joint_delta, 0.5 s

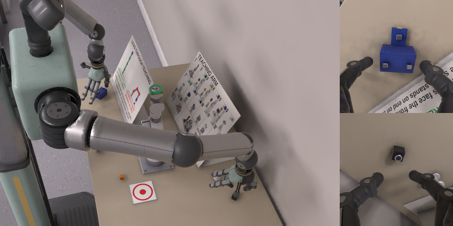R joints 88 30 -124 61 -46 19 -21, 666 -267 68, 10 18 -98, -87 50 0, 37, tips 0 -28 145, 23 100 132, 0 26 147, -23 99 132. L joints 85 92 -128 124 -52 -22 -25, 260 436 40, 0 1 -100, 75 66 0, 69, tips 0 45 145, 23 -99 133, 0 -43 147, -23 -98 133. Torso joints 702. Base. Camera 104 -1118 1432, 22 67 -71, 96 -28 3

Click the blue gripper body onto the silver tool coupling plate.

R500500500500500500500499t500500500i500504496m500500500r500504496 L487486491487526498494491t500495500i500496496m500506500r500495495 B500500500
